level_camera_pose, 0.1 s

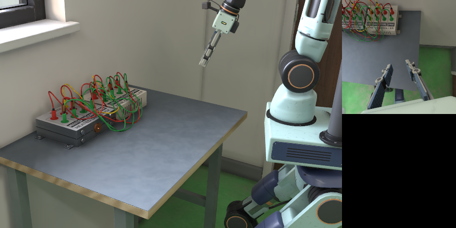R 137 430 1478, -37 93 7, 16 -1 99, 45. Base. Camera 640, 1 40 92, 100 -3 0
R534607620463593507516499599045 B500500500

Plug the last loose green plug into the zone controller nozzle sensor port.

done
